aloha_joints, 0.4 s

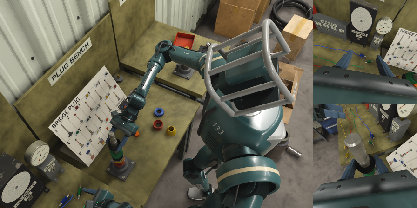R joints 66 47 -83 114 49 -38 -153, 498 -45 251, 50 61 -61, 77 -63 1, 52. L joints 49 54 -59 105 -143 36 35, 601 194 280, 80 -37 -46, -42 -91 1, 69. Torso joints 453. Base. Camera 324 502 1299, -1 -58 -81, -100 3 -1
[0.861, 0.937, -1.022, 1.835, -2.498, 0.621, 0.614, 0.63, 1.153, 0.815, -1.446, 1.994, 0.861, -0.662, -2.670, 0.48, 0.453, 0.000, 0.000, 0.000]

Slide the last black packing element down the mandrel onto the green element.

[0.862, 0.937, -1.023, 1.833, -2.495, 0.621, 0.612, 0.63, 1.048, 0.784, -1.479, 1.917, 0.744, -0.580, -2.656, 0.42, 0.453, 0.000, 0.000, 0.000]
